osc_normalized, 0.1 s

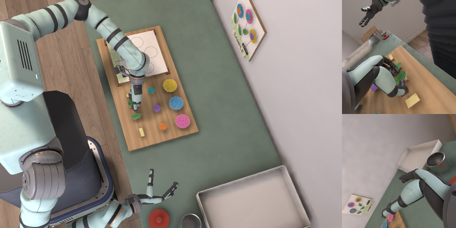R 371 -328 201, 73 68 5, 64 -67 -38, 81, tips 13 -10 103, 18 89 104, 3 90 105. L 392 32 44, -21 2 -98, 10 100 0, 12, tips 14 -21 90, 15 -55 92, 5 -36 57. Base. Camera 181 -541 1465, 22 31 -92, 92 -39 9

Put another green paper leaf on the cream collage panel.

[0.000, 0.000, 0.000, 0.000, 0.000, 0.000, -1.00, 0.000, 0.000, 0.000, 0.000, 0.000, 0.000, 0.000, 0.000, 0.000, 0.029, 0.058, 0.018, -0.005, -0.012, -0.051, 0.78, 0.000, 0.000, 0.000, 0.000, 0.000, 0.000, 0.000, 0.000, 0.000, 0.000, 0.000, 0.000]
